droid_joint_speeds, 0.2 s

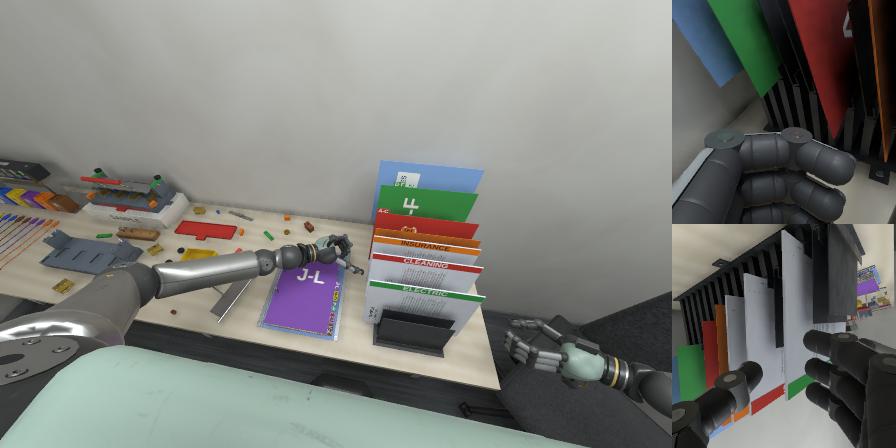R joints -11 94 -55 97 25 50 -27, 359 -407 183, 43 81 -40, -85 51 13, 32, tips 0 -26 145, 23 23 147, 0 24 147, -23 24 147. L joints 37 44 -79 92 3 5 123, 580 32 141, 54 -78 -33, -84 -47 -27, 55, tips 0 94 133, 23 22 98, 0 22 98, -23 22 98. Torso joints 855. Base. Head 10 50. Camera 129 11 797, 63 11 -77, 17 -98 0

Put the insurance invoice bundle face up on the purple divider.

[0.35, -0.22, 0.76, -0.21, -1.45, 0.09, -0.73, 0.75, 0.000, 0.000, 0.000, 0.000, 0.000, 0.000, 0.000, 0.000, 0.000, 0.000, 0.000, 0.000, 0.00, 0.00, 0.00, 0.00, 0.00, 0.00, 0.00, 0.56, 0.000, 0.000, 0.000, 0.000, 0.000, 0.000, 0.000, 0.000, 0.000, 0.000, 0.000, 0.000, 0.000, 0.000, 0.000, 0.00, 0.00, 0.00]
